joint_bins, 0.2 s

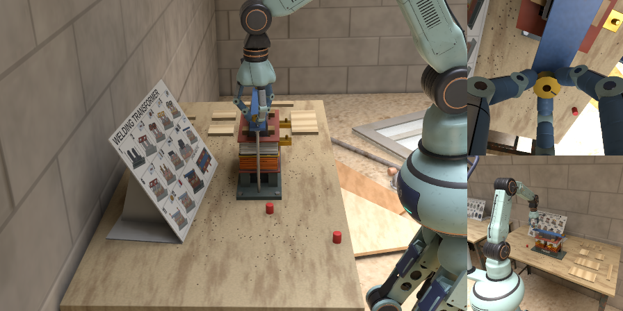R joints 4 13 100 1 59 -164, 464 -30 230, 1 0 -100, -94 34 -1, 21, tips 0 -17 146, 17 10 146, -16 9 146. Torso joints 289. Base. Camera 655 1386 802, -8 -90 -43, -99 11 -4

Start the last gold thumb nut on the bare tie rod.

128 129 129 128 127 128 11 128 128 128 128 128 128 128 128 128 128 128 128 128
